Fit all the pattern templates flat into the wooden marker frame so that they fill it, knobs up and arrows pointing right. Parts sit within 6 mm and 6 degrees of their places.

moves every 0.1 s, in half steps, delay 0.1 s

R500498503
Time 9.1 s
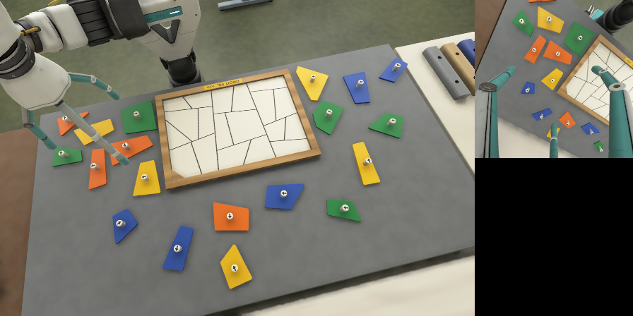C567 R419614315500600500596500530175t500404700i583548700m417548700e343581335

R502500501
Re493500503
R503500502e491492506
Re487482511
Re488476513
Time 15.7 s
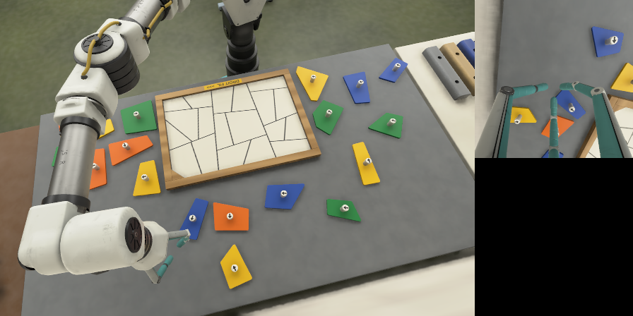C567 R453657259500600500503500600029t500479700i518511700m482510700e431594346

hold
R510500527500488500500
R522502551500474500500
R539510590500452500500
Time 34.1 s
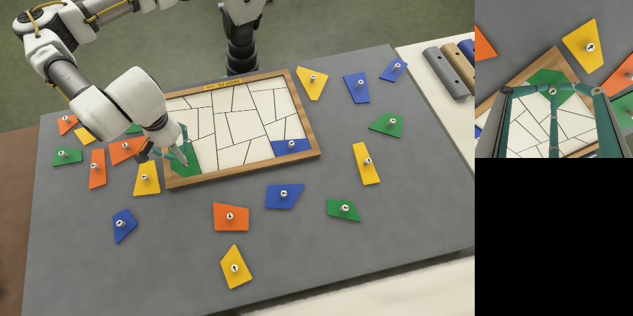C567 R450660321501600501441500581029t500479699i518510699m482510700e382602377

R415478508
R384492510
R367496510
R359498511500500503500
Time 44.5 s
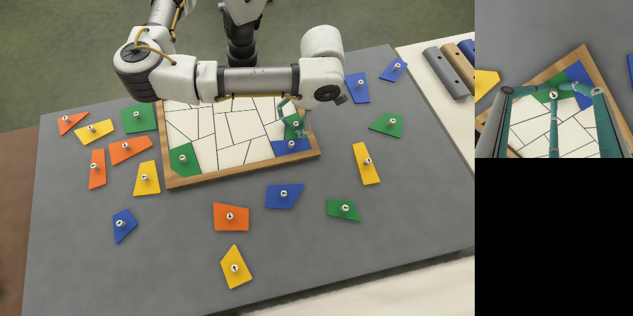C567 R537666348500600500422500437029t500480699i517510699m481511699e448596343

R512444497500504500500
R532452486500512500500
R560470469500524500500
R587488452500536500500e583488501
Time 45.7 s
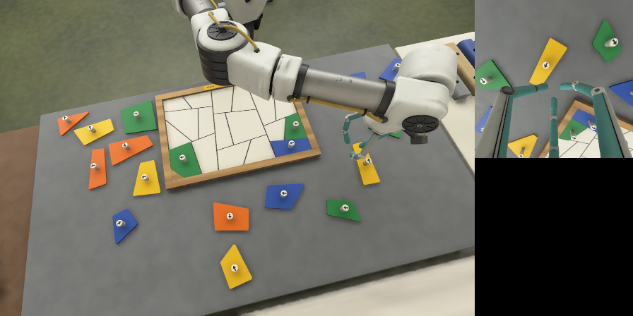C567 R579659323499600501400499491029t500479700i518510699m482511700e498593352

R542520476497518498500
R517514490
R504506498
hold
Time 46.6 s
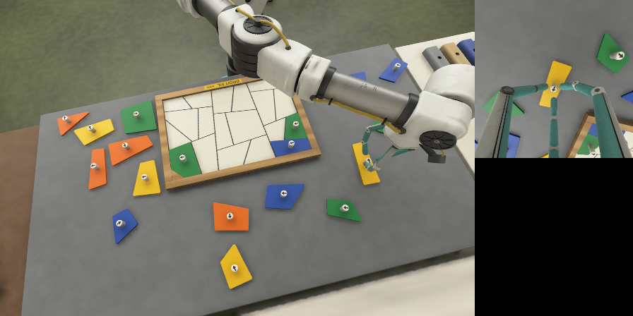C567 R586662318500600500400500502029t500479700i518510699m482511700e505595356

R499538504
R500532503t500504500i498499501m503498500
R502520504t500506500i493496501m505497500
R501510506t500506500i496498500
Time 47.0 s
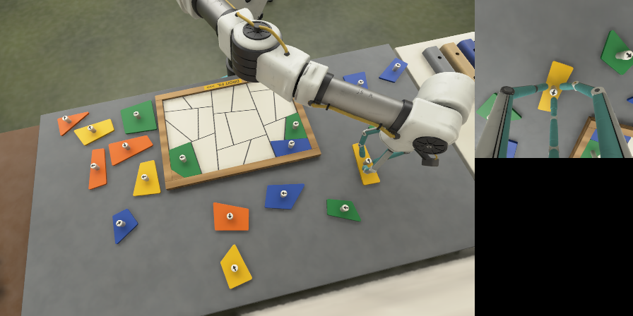C567 R586668319500600500400500502026t500482700i517510700m483510700e504598355

R499504504t500506500i494497500m505497500
Rm505497500
R499494502t500505498i493496498m505497498
R500486503t500506498i492495497m506496498
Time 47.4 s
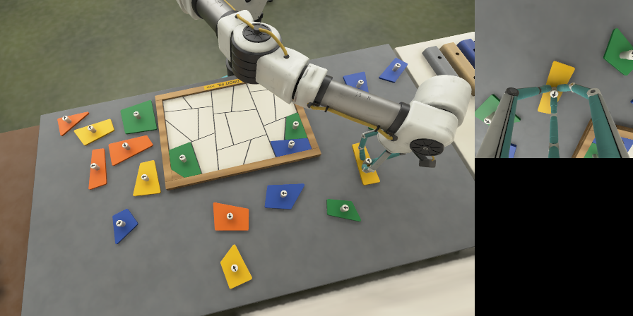C567 R586669319500600500400500502012t500488700i511507700m489506700e504599355

R500474503t500504498i494496497m504498498
R501462506
R499454504
R502456504
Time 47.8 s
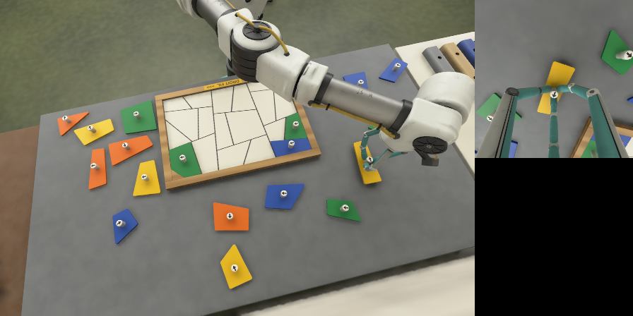C567 R586665319500600500400500502011t500489699i510506699m490506699e504596355

R500464503
R500478503
hold
hold
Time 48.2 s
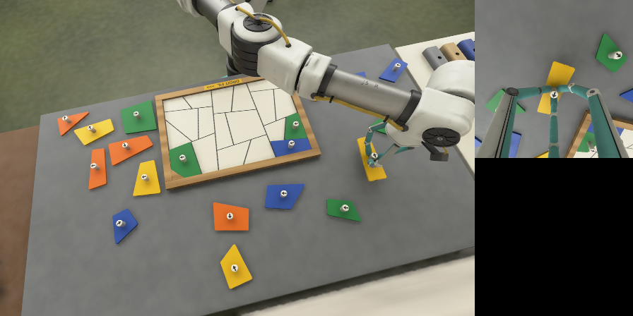C567 R586660319500600500400500502011t500489699i510506699m490506699e505594356

hold
hold
hold
R499498504
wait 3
R492490511498496499500
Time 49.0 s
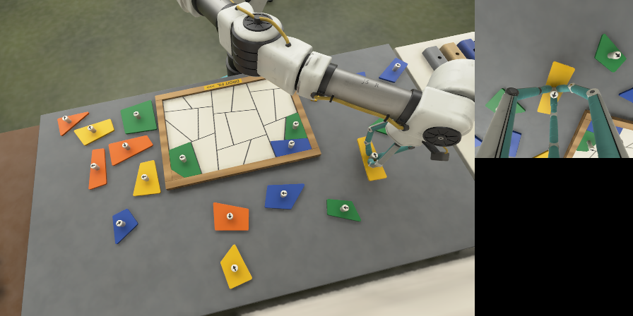C567 R586660319500600500400500502011t500489699i510506699m490506699e505594356

R481484523498488499500
R456478547500472500500
R433478572500456500500
R412484594502442501500
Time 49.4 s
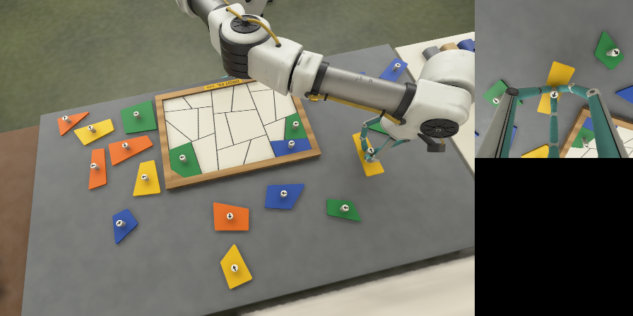C567 R580657325500600499401500489011t500489699i510506699m490506699e494592351

R399490609502432501500t500504499i494495498m505497498
R392496615502428501500t500505499i493495498m506497498
R390498618502426501500m507496497e392498476
R390498618502426501500i492495497
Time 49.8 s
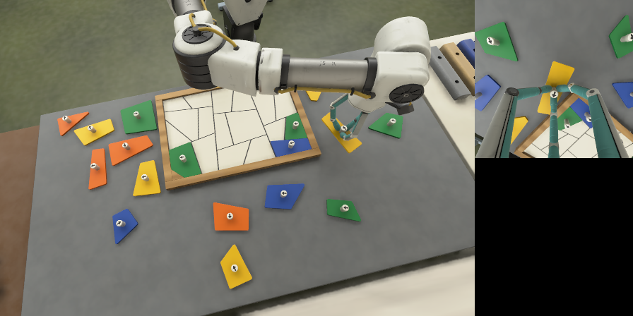C567 R563656343501600499413500450010t500489699i510506700m490506699e473591345

R392498619502426504500
R392498619502426504500m506497498
R393498617502426504500
R391498616503426502500
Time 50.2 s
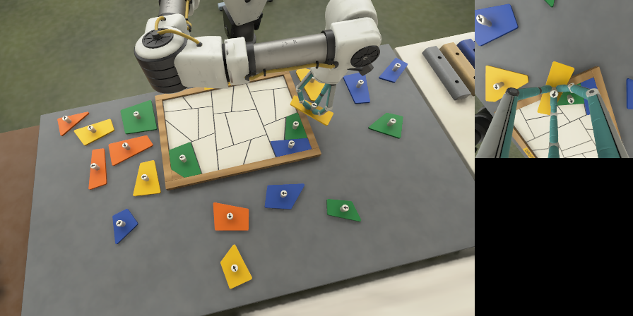C567 R544656363501600498442499419010t500489699i510506700m490505699e458591343

R391500616503426502500e427508502
R394500616503426502500e433504503
R400502610500430503500
R416508592500442503500
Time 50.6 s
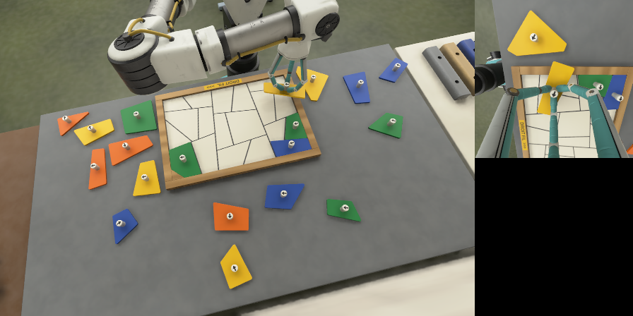C567 R526657382501600499481499402010t500489699i510506700m490505699e446591344

R437516570500456503500
R462526542503474502500
R484532523503486502500
R496528509
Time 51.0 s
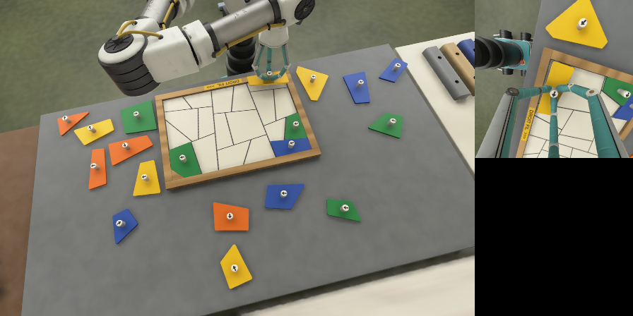C567 R517661391501600499501499400010t500489699i510506700m490505699e443594344

R499520504
hold
hold
hold
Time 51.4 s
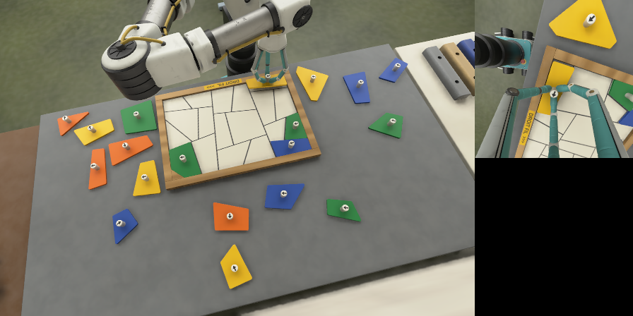C567 R517663391500600500502500400010t500489699i510506700m490505699e443596343

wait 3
R503498502
Rt500506498i493494497m505497498
hold
hold
R500498503
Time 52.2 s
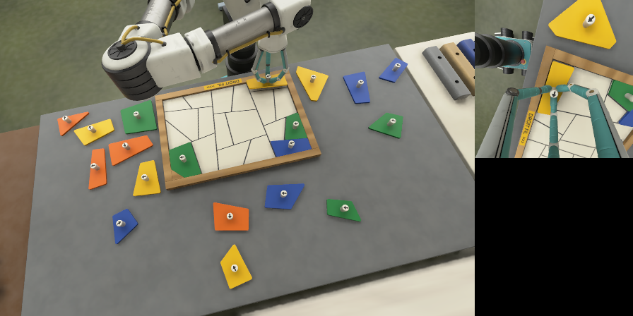C567 R517663391500600500502500400010t500489699i510506700m490505699e443596343

hold
R500498503498500499500
R500500500499502494500
R501504498499502492500
R501508498500502493500
R502512501
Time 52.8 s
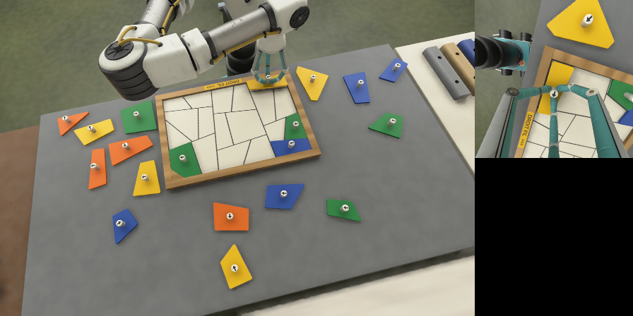C567 R517664390504600499501499400010t500489699i510506700m490505699e441597344

R502512501
R502510504
R503506507
R503504512
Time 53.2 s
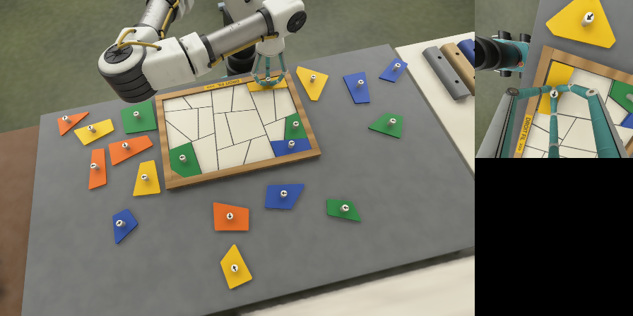C567 R517666390504600500501499400010t500489699i510506700m490505699e440598344

R503502512
R503500510t500504499i494496498m503498499
R503500507t500501499i498498499m501499499
Rt500499500i501500500m499500500
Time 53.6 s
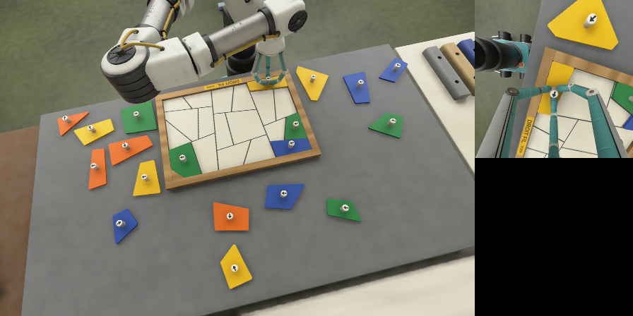C567 R518667392504600499501499400011t500488699i510506700m489506699e442598343

Rt500499500i501501500m499501500
Rt500498500i502501500m499501500
Rt500497500i502501500m498501500
Rt500493500i506503500m495503500
Rt500493500i507503500m492505500
Rt500494501i505503500m492505501
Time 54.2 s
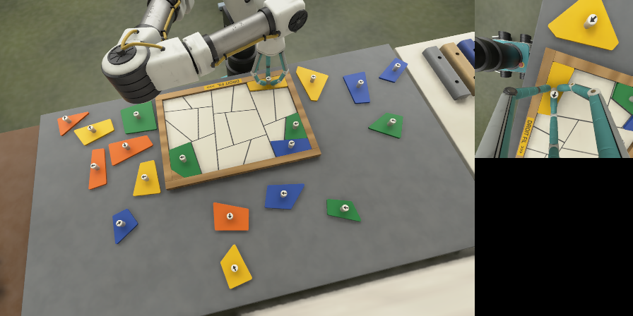C567 R518667392504600500501500400021t500483699i515509700m486508699e442598343

R500494503t500496501i502501500m494504501
R500478503t500496501m496502501
R502462504500502500500t500495501
R510448503500504500500t500499500m502499500e504470505
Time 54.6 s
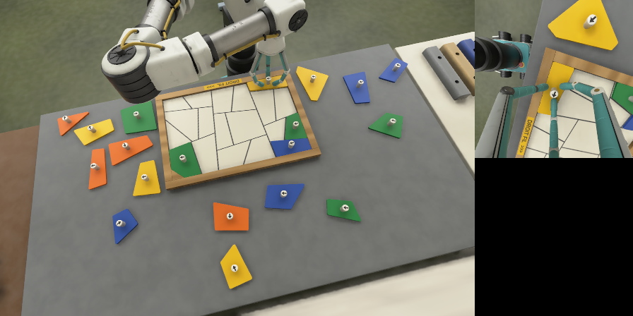C567 R518665392504600500501500400032t500478700i518510700m479512699e442597343

R526448502500510500500t500501500m503498500e519464504
R559462501500524500500t500502499
R594480499502538501500
R628494497502554501500t500501500
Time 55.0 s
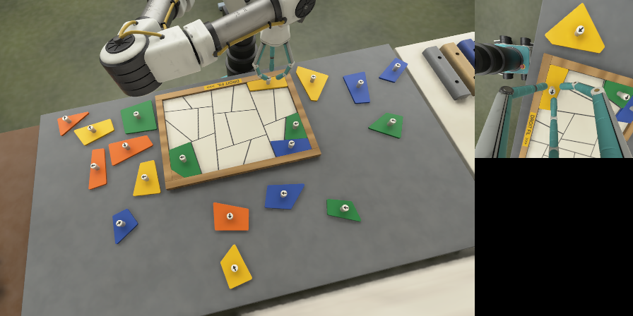C567 R523658392504600499493500400030t500479699i518510700m481511699e450591343

R650498495502562501500
R658498496500566500500e637484515
R663496497500566500500e636482524
R661498496500568500500e630482532
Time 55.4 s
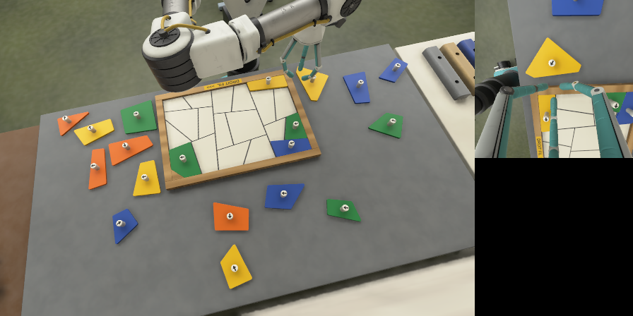C567 R548657390502600500458501409029t500479700i518510700m482510699e475589345

R661498496500568500500
R660500495500568500500
R654502496500564500500
R634512496498556499500
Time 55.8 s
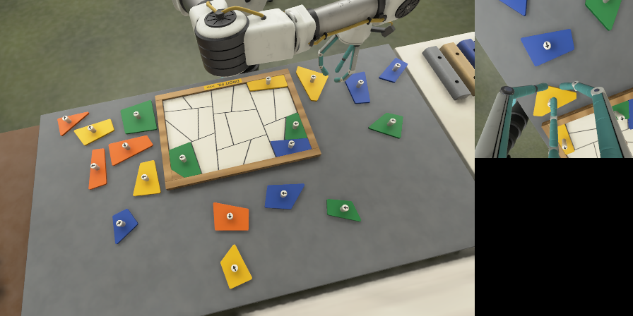C567 R575657389500600500426500433029t500479700i518510700m482510699e498587353

R606520497498544499500
R567522499498528499500
R536516499500514497500
hold
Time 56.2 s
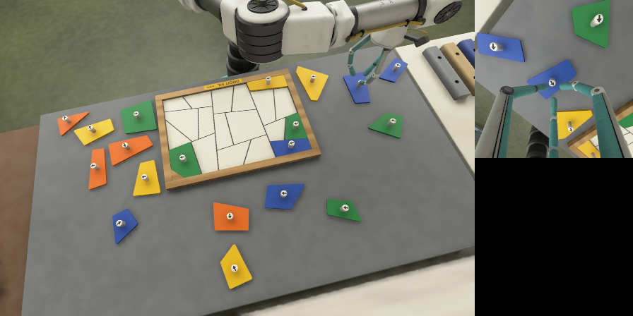C567 R592661388499600500412499453029t500479700i518510700m482510699e509589360

hold
R500500503498500499500
hold
hold
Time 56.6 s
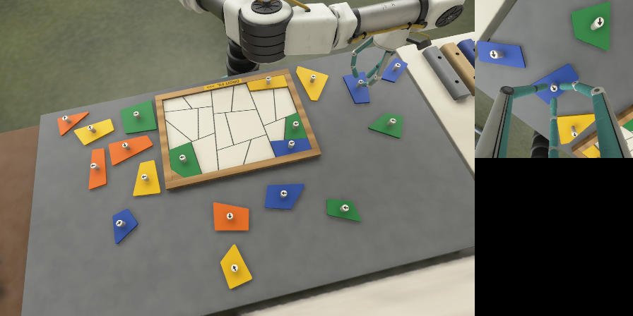C567 R593662388500600500411500454029t500479700i518510700m482510699e509589359

hold
R499500502
R499514502
R498530503502500501500
R499540504
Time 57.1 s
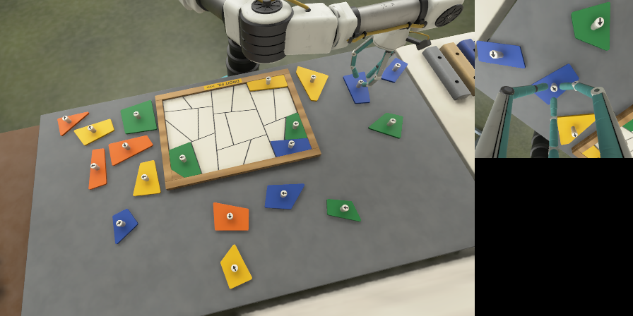C567 R593663388500600499411500454029t500479700i518510700m482510699e509590359

R500536503t500503500i497498500m502499500
R500524503t500506500i495497500m507496500
Rm509495500
R500504503t500506500i495497500m504498500
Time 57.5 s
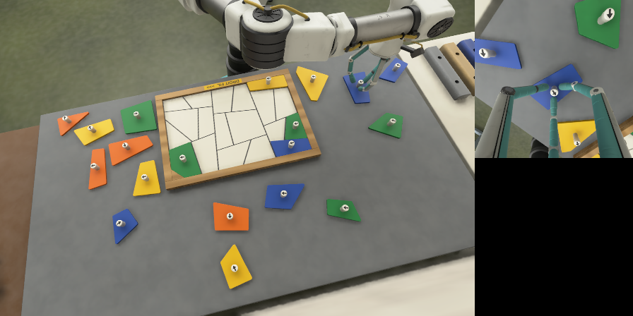C567 R593669388500600500411500454021t500483700i515508700m486508699e509593359

Rt500502500i498499500
R500494503t500506498i493496498m505497498
R500488503t500506498i492496497m507496498
R500474503t500504499i495497498m505497499
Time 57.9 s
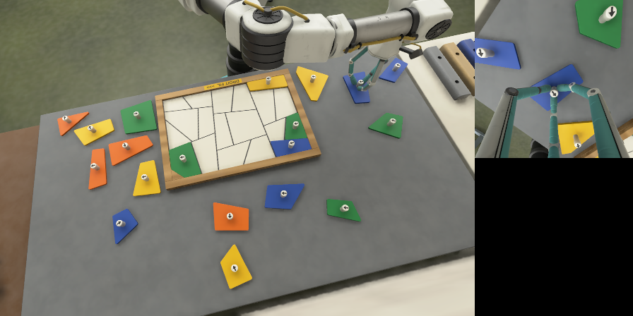C567 R593669388500600500411500454011t500488699i511506699m490506699e509593359

R502462501
R502456501t500503499i496497498
R500456503t500504499i495496498m505498498
R500466503i494496498m506497498
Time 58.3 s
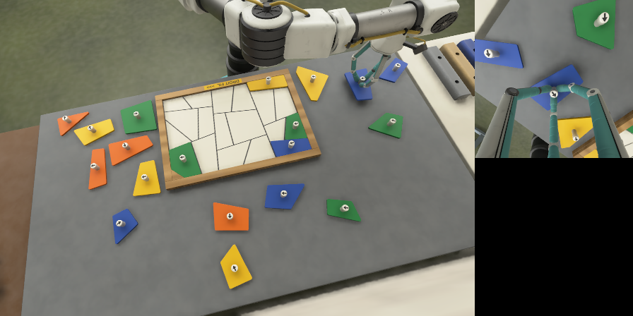C567 R593663388500600500411500454011t500488699i511506699m490505699e509590359

R500478503t500505498
R500490503i493496497m506496497
hold
Ri493495497
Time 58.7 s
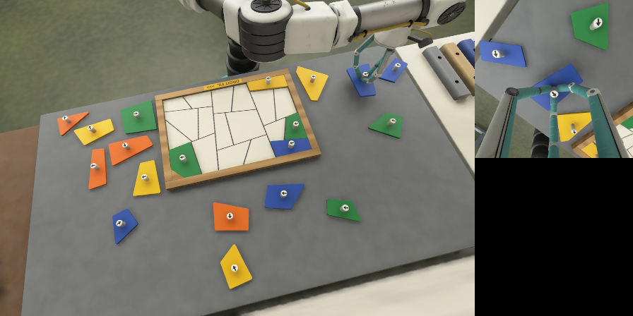C567 R593660388500600500411500454010t500489699i511506699m491505699e509588360

hold
hold
R490490497
R477484491
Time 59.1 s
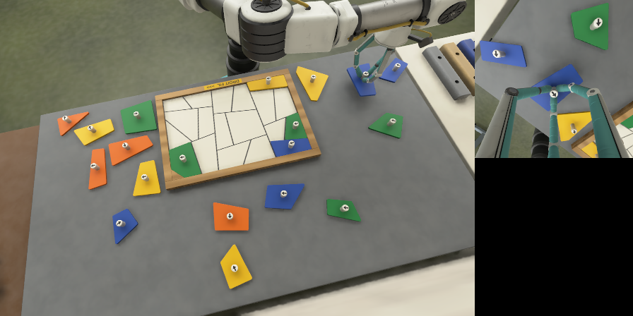C567 R593660388500600500411500454010t500489699i511506699m491505699e509588359

R446476476
R417476462500498500500
R387482448500496500500
R370490440
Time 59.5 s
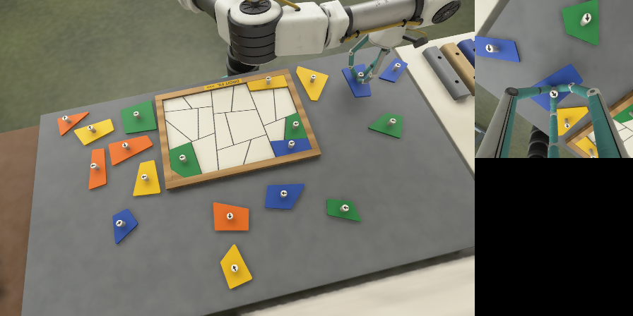C567 R584656384500600500412500453010t500488699i511506699m491505699e497587353

R361496436500496500500
R359498435499496502500e353504458
R359498435500494503500e350504468
R361498436
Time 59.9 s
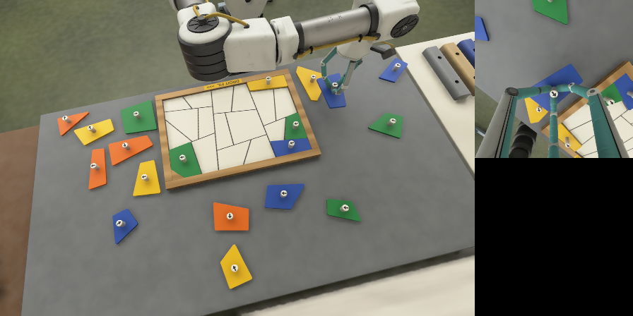C567 R560656372501600500413501451010t500489699i511506699m491505699e471587345

R364498436500496503500
R364498436500496503500
R364498436499496502500
R361498436499494502500
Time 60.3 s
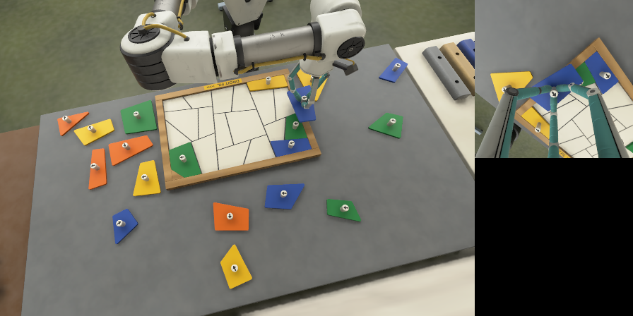C567 R536656361501600500414501449010t500489699i511506699m491505698e446590344

R361498436e351520528
R361496436500496503500e354518538
R364496436502496501500e363518546
R362496435500496503500e367518554
